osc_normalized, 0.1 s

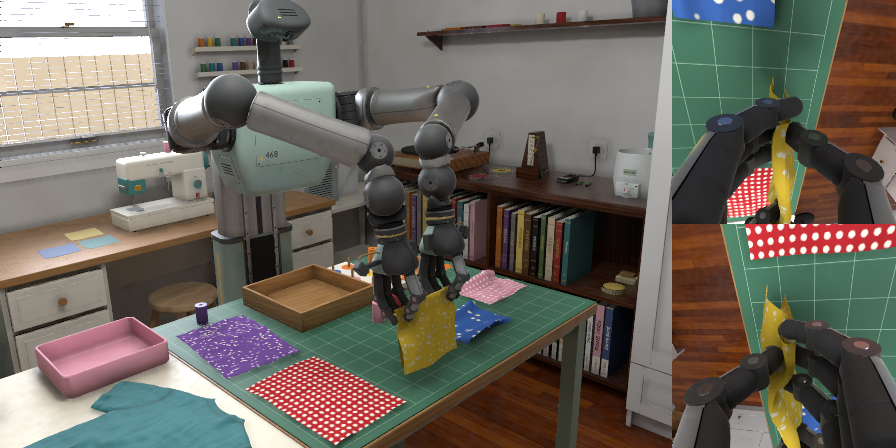R 642 -66 140, 15 7 -99, -98 -11 -16, 0, tips 0 -9 143, 23 6 145, 0 9 146, -23 -4 145. L 625 66 140, 18 -4 -98, 98 14 17, 0, tips 0 8 142, 23 5 144, 0 -9 146, -23 -13 145. Base. Camera 1460 -779 624, -79 55 -27, 57 82 -4

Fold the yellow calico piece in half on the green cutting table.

[-0.015, -0.001, -0.035, -0.001, 0.011, 0.001, 1.00, 0.000, 0.000, 0.000, 0.000, 0.000, 0.000, 0.000, 0.000, 0.000, 0.000, 0.000, 0.000, -0.016, 0.002, -0.035, 0.001, 0.019, 0.000, 1.00, 0.000, 0.000, 0.000, 0.000, 0.000, 0.000, 0.000, 0.000, 0.000, 0.000, 0.000, 0.000, 0.000, 0.000, 0.000]
